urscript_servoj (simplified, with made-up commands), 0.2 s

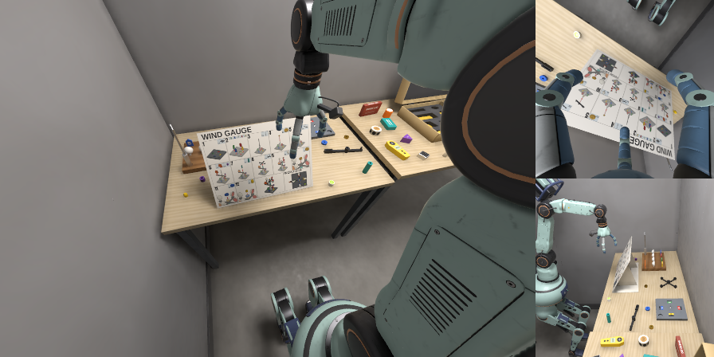R joints 1 2 89 0 78 -90, 429 -9 316, 0 0 -100, 2 100 0, 128, tips 0 -72 147, 62 36 147, -62 36 147. Torso joints 183. Base. Camera 51 189 646, 60 -17 -78, -27 -96 0
servoj([0.0222, 0.0420, 1.5572, 0.0046, 1.3554, -1.5728])
rq_move(25)
set_thumb([0.000, -0.072, 0.147])
set_index([0.062, 0.036, 0.147])
set_middle([-0.062, 0.036, 0.147])
set_torso([0.183])
set_base([0.000, 0.000, 0.0000])

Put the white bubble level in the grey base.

servoj([0.0930, 0.0565, 1.6285, 0.0097, 1.2723, -1.5657])
rq_move(52)
set_thumb([0.000, -0.065, 0.146])
set_index([0.053, 0.031, 0.146])
set_middle([-0.053, 0.031, 0.146])
